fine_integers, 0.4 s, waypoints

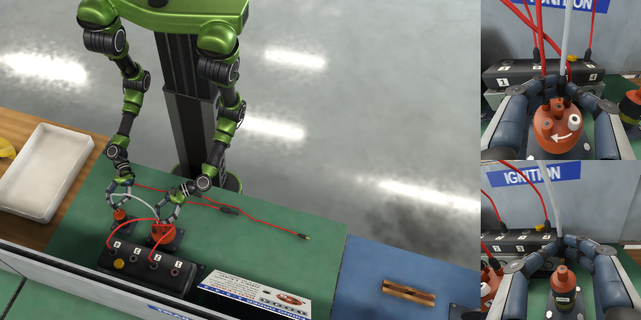R 490 -116 197, 99 10 -8, 10 -99 2, 8, tips 0 -13 144, 12 12 146, -12 12 146. L 488 87 168, 97 -20 -11, -20 -98 -4, 9, tips 0 15 144, 12 -12 146, -12 -12 146. Base. Camera 1087 631 1852, -50 -16 -85, -31 95 0
48999,-11640,19697,-22677,-1408,-20924,798,0,-1272,14358,1152,1225,14585,-1151,1249,14569,48830,8713,16801,22526,-2673,20167,947,0,1457,14422,1151,-1236,14586,-1152,-1164,14592,0,0,0

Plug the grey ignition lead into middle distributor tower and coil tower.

48975,-11506,18713,-22811,-1309,-20678,0,0,875,13323,1151,-980,13459,-1152,-846,13533,48899,8850,15780,22544,-2703,20166,0,0,-103,13784,1151,360,13882,-1151,343,13934,17,-16,-2
